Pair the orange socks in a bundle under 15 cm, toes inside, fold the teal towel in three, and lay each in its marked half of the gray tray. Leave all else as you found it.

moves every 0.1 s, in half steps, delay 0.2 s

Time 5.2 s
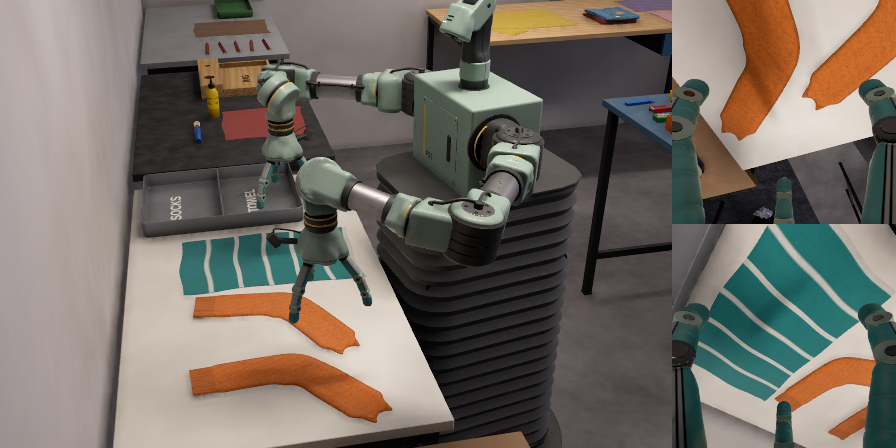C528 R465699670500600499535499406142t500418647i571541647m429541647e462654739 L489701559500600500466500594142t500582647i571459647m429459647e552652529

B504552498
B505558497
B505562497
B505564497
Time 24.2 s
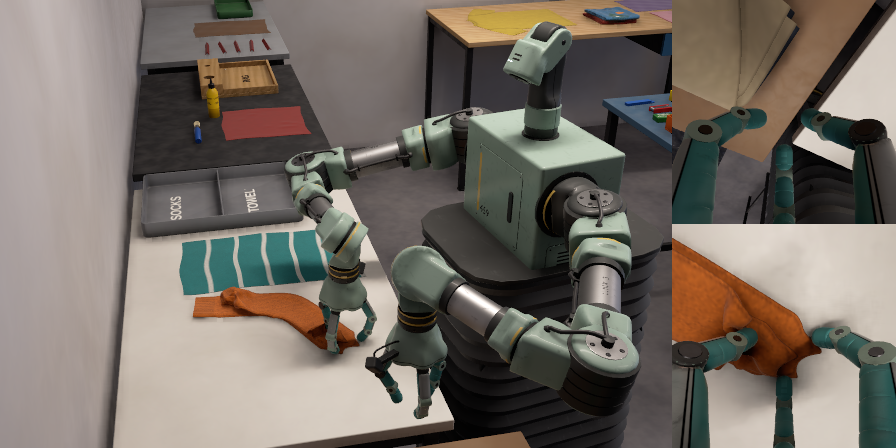C528 R497738578496600504561505421058t500464647i532519646m468519646e481677644 L526709496500600500406500534038t500527647i523486646m476487646e580662454

R502502504t500506500i496498500m504498500
Rt500506500i496498500m504498500
Rt500506499i496498500m504498500
Rt500506499i496498500m503498500
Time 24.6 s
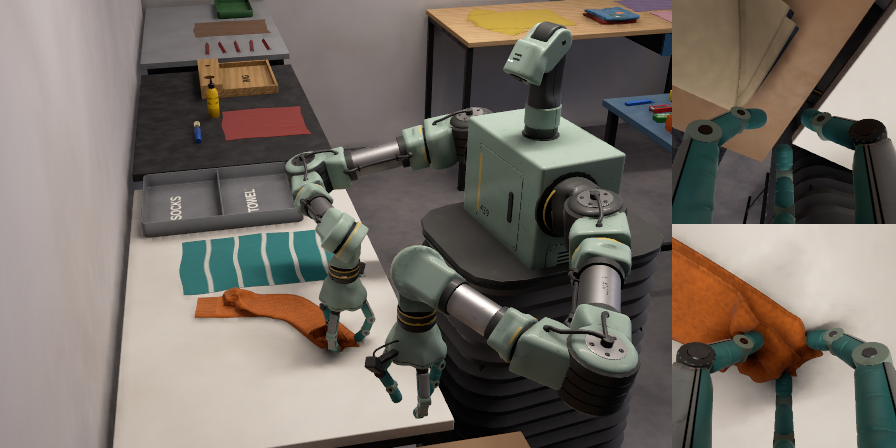C528 R497738578496600504561505421047t500470647i528516646m472516646e481677644 L525709496500600500406500534038t500527647i523486646m476487646e580662454

Rt500505500i496498500m503498500
Rt500504500i496498500m503498500
Rt500504500i496498500m503498500
Rt500504500i496498500m503498500
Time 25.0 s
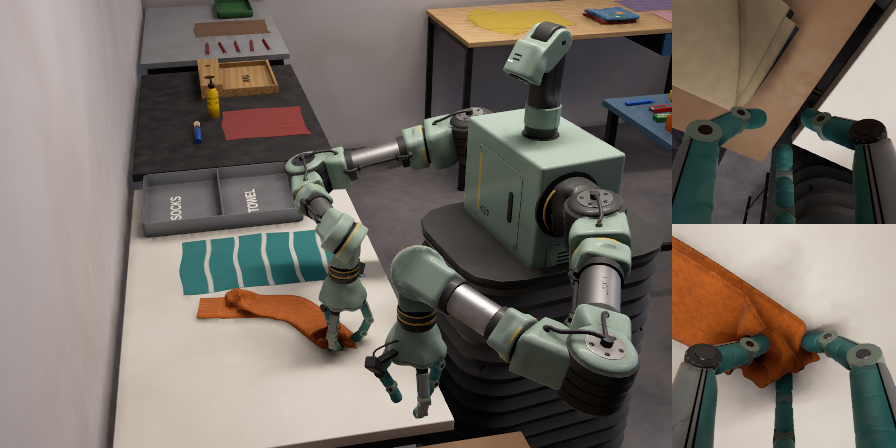C528 R497738578496600504561506421036t500476646i523514646m476514646e481677644 L525709496500600500406500534038t500527647i523486646m476487646e580662454

Rt500504500i496498500m503498500
Rt500504500i496497500m503498500
R502498504t500504500i496497500m503498500
R493484508499496498500t500504500i496497500m503498500
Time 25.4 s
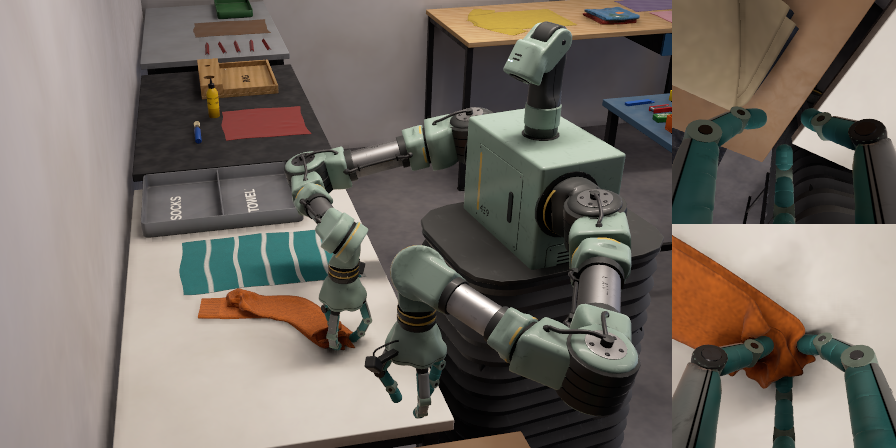C528 R497738578496600504561506421028t500480646i519511646m479512646e481677644 L525709496500600500406500534038t500527647i523486646m476487646e580662454

R483464515496492497500t500504500i496498500m504498500
R473440523495490496500t500504500i496498500m504498500
R468426525495488494500t500504500i496498500m504498500
R470430524495488496500t500504500i496497500m504497500
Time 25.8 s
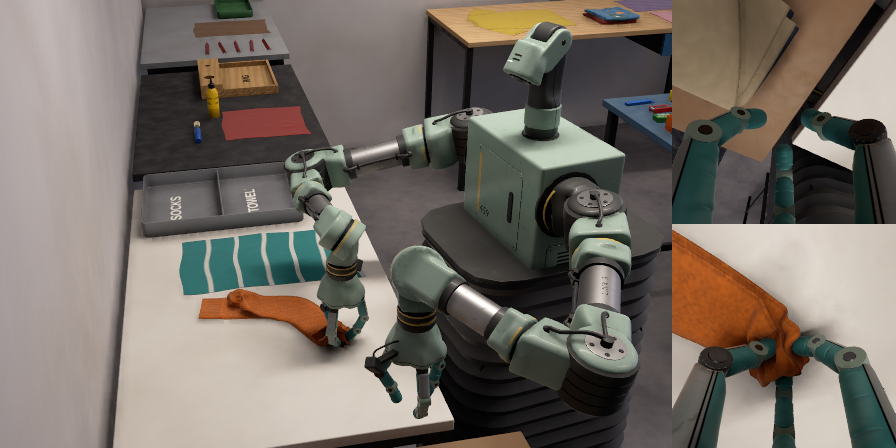C528 R495734580497600503563504423019t500485646i514508647m483510646e481674647 L525709496500600500406500534038t500527647i523486646m476487646e580662454

R474442520495490496500t500505500i495497500m504497500
R487466514t500505500i495497500m504497500
Rt500506500i494497500m505497500
R499494503500498500500t500507499i493496499m506497499
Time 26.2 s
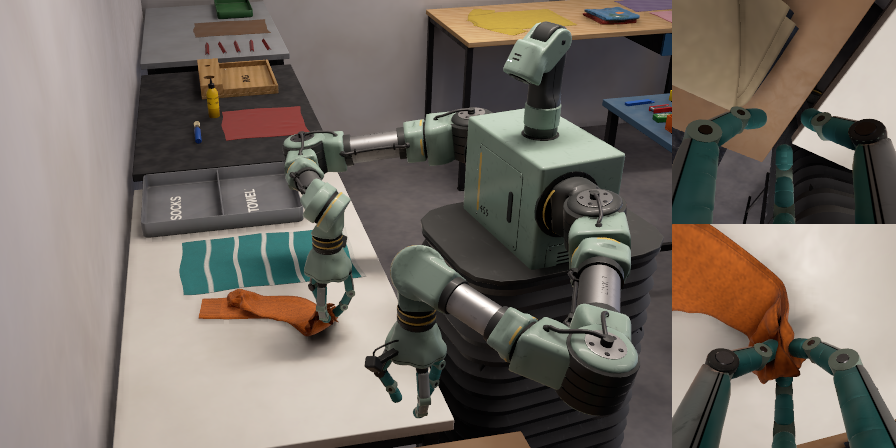C528 R490724583499600500568501427012t500489647i512507647m486508647e480667652 L525709496500600500406500534038t500527647i523486646m476487646e580662454

R501496502t500504499i492495498m507496499
Rt500502498i496497497m508495498
Rt500510496i489493494m509494495
Rt500519490i478487485m520488487
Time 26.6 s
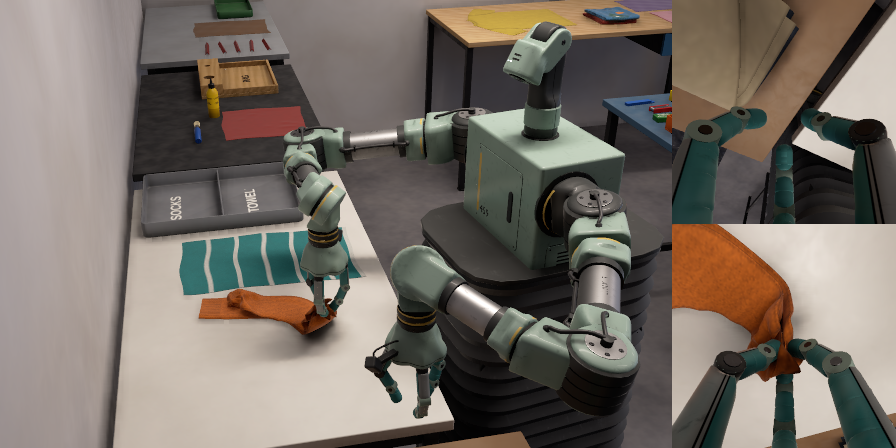C528 R489722584500600500569500428009t500490649i510506649m487508649e480666653 L525709496500600500406500534038t500527647i523486646m476487646e580662454

Rt500526484i469482476m528483478
Rt500527483i468480474m529482476
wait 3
R491486509498494501500
R480472517498488501500
R460450532500476500500
